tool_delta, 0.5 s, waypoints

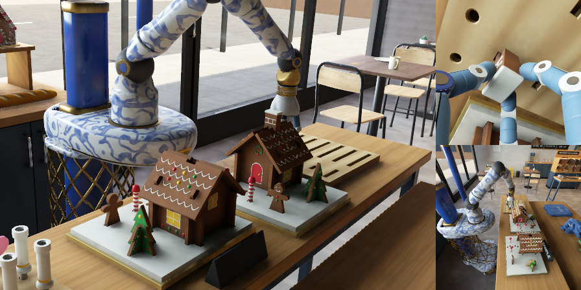R 224 505 1501, 0 100 0, 76 0 -65, 28, tips 0 -23 147, 18 11 146, -18 11 146. Base. Camera 573, 2 33 94, 100 -6 0

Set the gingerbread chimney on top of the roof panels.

R500500489500500500483t500507497i495495497m505496498 B500500500
